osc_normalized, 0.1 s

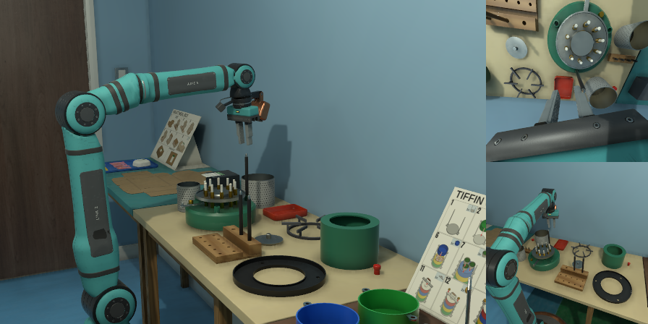R 573 -93 291, 11 0 -99, 0 100 0, 28. Camera -799 -1504 614, 68 71 -20, 72 -70 -2

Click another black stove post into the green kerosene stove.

[-0.110, -0.097, -0.015, 0.000, 0.000, 0.000, 0.49]
